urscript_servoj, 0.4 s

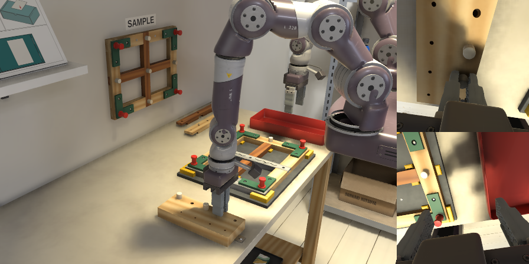R joints 4 28 13 127 0 12 -5, 356 -211 148, 0 0 -100, 0 -100 0, 94. L joints 34 39 33 105 -3 4 -31, 317 362 37, -1 0 -100, 0 -100 0, 14. Torso joints 778. Base. Camera -126 1135 647, 51 -76 -40, -83 -56 2
servoj([0.0762, 0.4840, 0.2216, 2.2197, 0.0023, 0.2166, -0.0786]) # right
rq_move(0) # right
servoj([0.5929, 0.6784, 0.5747, 1.8345, -0.0486, 0.0625, -0.5438]) # left
rq_move(217) # left
set_torso([0.778])
set_base([0.000, 0.000, 0.0000])

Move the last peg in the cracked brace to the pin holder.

servoj([0.0759, 0.4841, 0.2215, 2.2194, 0.0014, 0.2172, -0.0774]) # right
servoj([0.5928, 0.6861, 0.5815, 1.8281, -0.0580, 0.0530, -0.5347]) # left
rq_move(255) # left
